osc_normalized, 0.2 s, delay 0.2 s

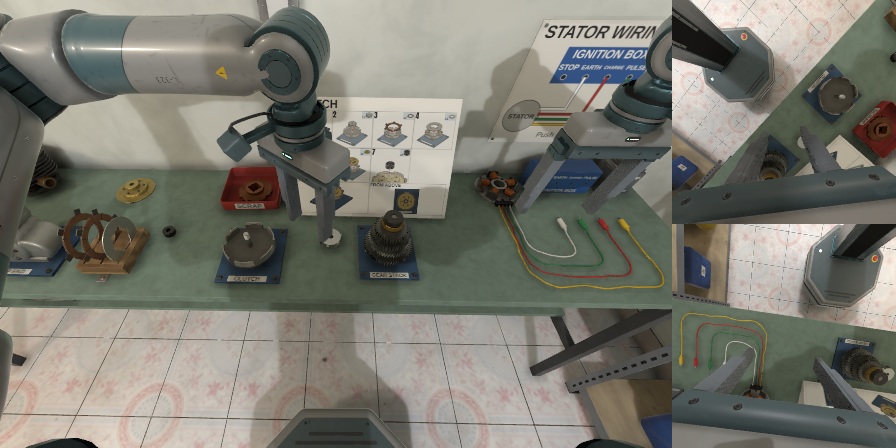R 488 -394 989, 0 0 -100, 2 100 0, 110. L 448 44 989, 1 0 -100, 64 77 0, 60. Base. Head 0 50. Camera 132 -1 1363, 64 0 -77, 0 -100 0

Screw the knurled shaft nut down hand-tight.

[0.000, 0.000, 0.000, 0.000, 0.000, 0.000, -0.71, 0.000, 0.007, -0.004, 0.000, 0.000, 0.000, 0.06, 0.000, 0.000, 0.000, 0.000, 0.000]
